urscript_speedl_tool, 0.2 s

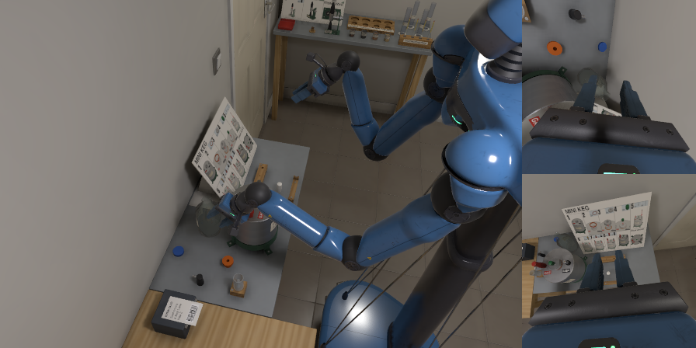R 148 893 1225, -70 71 12, 18 1 98, 24. L -117 1070 804, -57 79 22, -76 -61 24, 42. Base. Camera 1355, 2 73 68, 100 -2 0

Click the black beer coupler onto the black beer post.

speedl(in_tool([0.000, 0.000, 0.000, 0.00, 0.00, 0.00]), a=5) # right
rq_move(191) # right
speedl(in_tool([0.113, -0.006, 0.097, 0.27, 0.03, 1.89]), a=5) # left
rq_move(141) # left
set_base([0.000, 0.000, 0.00])
